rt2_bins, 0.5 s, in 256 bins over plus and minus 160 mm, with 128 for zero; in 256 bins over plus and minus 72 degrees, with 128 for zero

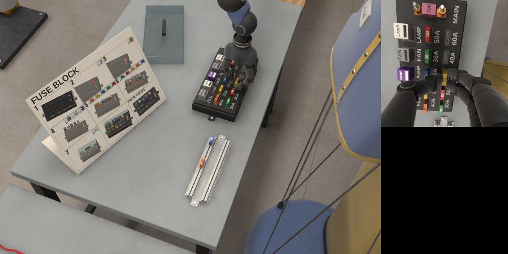R 401 -315 77, 0 0 -100, -97 24 0, 4, tips 0 -13 176, 15 14 178, -15 13 177. Base. Camera 462 737 1251, 6 -58 -81, -99 -10 0

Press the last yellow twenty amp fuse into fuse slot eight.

0 128 128 119 128 128 128 255 128 135 124 128 122 125 128 123 126 128 128 128
